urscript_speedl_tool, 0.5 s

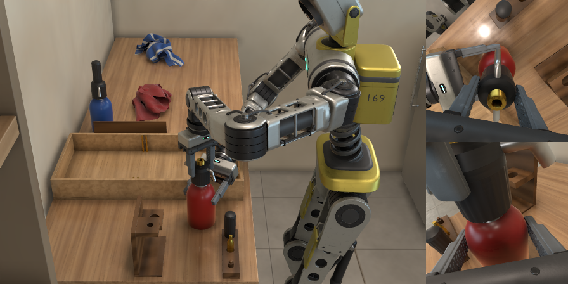R -31 976 1302, -47 37 -80, -86 0 50, 79. L -31 883 1301, 0 100 0, -79 0 -61, 51. Base. Camera 1070, 0 52 85, 100 0 0

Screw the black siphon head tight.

speedl(in_tool([0.000, 0.000, 0.000, 0.00, 0.00, 0.00]), a=5) # right
rq_move(93) # right
speedl(in_tool([0.001, -0.001, 0.001, 0.00, 0.00, 0.13]), a=5) # left
rq_move(103) # left
set_base([0.000, 0.000, 0.000])
